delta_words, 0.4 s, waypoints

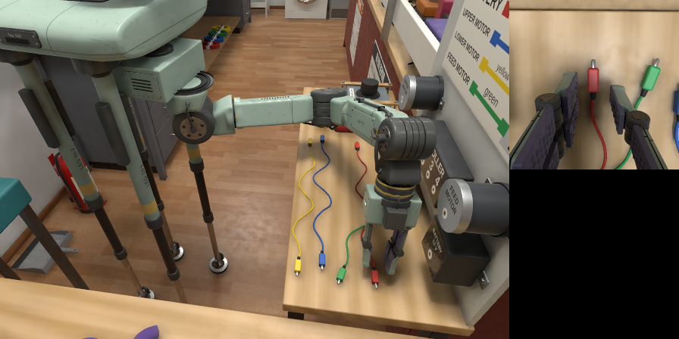R 219 546 363, -5 97 -26, -99 0 16, 30. Base. Camera 598, -2 65 76, 100 4 0

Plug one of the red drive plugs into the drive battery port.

R down 32 tipaway 0 B500500500
